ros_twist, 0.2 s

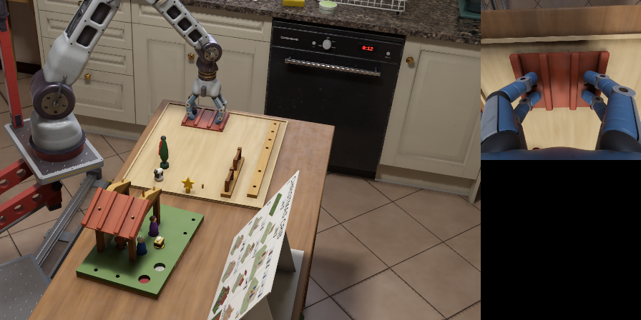R 772 -118 26, 0 0 -100, 70 -71 0, 71, tips 18 -44 147, 18 43 146, -18 44 146, -18 -43 146. Base. Camera -266 -1791 1253, 47 66 -58, 83 -55 5

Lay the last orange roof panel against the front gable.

twist: {linear: {x: 0.000, y: 0.000, z: 0.000}, angular: {x: 0.00, y: 0.00, z: 0.00}}
gripper: {position: 0.064}
thumb: {thumb_x: 0.000, thumb_y: 0.022, thumb_z: 0.000}
index: {index_x: 0.000, index_y: -0.020, index_z: 0.000}
middle: {middle_x: 0.000, middle_y: -0.020, middle_z: 0.000}
ring: {ring_x: 0.000, ring_y: 0.026, ring_z: 0.000}
cmd_vel: {linear: {x: 0.000, y: 0.000}, angular: {z: 0.00}}
